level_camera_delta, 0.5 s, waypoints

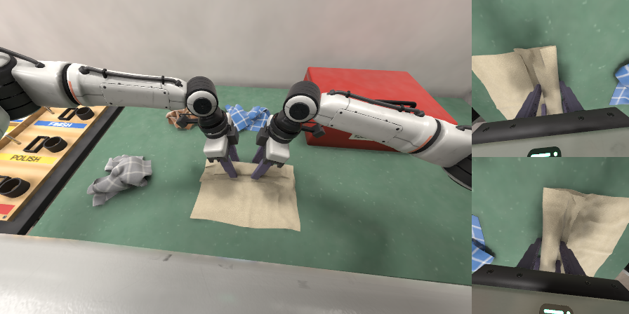R 65 448 278, -24 97 3, -12 0 -99, 49. L -6 450 285, 24 97 -2, 11 0 99, 49. Base. Head 6 54. Camera 1269, 0 81 58, 100 0 0

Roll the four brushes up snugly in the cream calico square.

R500500500500500500491 L500500500500500500494 B500500500
